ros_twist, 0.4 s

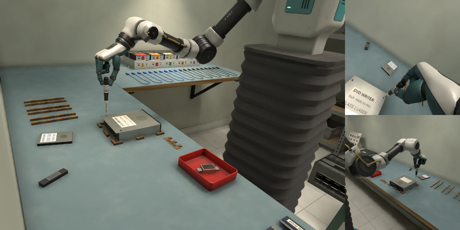R 550 -398 968, 13 6 -99, 98 -14 12, 2, tips 22 36 125, 15 62 125, 6 43 66, -9 41 58, -20 38 54. Base. Camera 968 363 1226, -65 -65 -40, -73 67 9

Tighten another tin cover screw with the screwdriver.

twist: {linear: {x: 0.010, y: -0.005, z: 0.000}, angular: {x: 0.01, y: 0.00, z: 1.50}}
gripper: {position: 0.000}
thumb: {thumb_x: 0.000, thumb_y: 0.000, thumb_z: 0.000}
index: {index_x: 0.000, index_y: 0.000, index_z: 0.000}
middle: {middle_x: 0.000, middle_y: 0.000, middle_z: 0.000}
ring: {ring_x: 0.000, ring_y: 0.000, ring_z: 0.000}
little: {little_x: 0.000, little_y: 0.000, little_z: 0.000}
cmd_vel: {linear: {x: 0.000, y: 0.000}, angular: {z: 0.000}}
